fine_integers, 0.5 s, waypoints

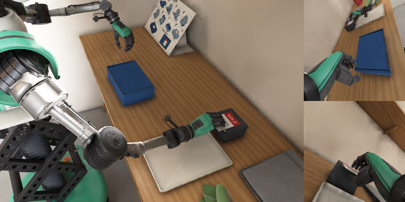R 657 -415 839, 84 -13 -53, 52 -8 85, 25, tips 15 28 124, 21 67 125, 4 69 125, -13 70 121, -27 72 109. L 528 184 921, 0 0 -100, -42 91 0, 30, tips 15 -24 125, 21 -69 126, 4 -69 125, -13 -70 122, -28 -72 109. Base. Camera 54 -791 1573, 42 59 -69, 84 -54 5
65690,-41499,83918,17091,14575,8051,2462,1527,2842,12370,2086,6736,12540,396,6873,12538,-1274,6971,12141,-2728,7240,10948,52824,18408,92137,-6804,30639,-11,2981,1531,-2446,12467,2095,-6917,12557,377,-6936,12537,-1258,-7001,12154,-2753,-7227,10931,0,0,0

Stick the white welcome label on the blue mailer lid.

66197,-41634,84012,17123,14543,8033,2820,1473,2720,12420,2085,6713,12519,398,6705,12540,-1275,6717,12143,-2730,7033,10948,52817,18386,92127,-6802,30646,-12,3036,1546,-2450,12468,2098,-6912,12559,377,-6952,12543,-1260,-6998,12157,-2757,-7212,10930,11,-4,-1
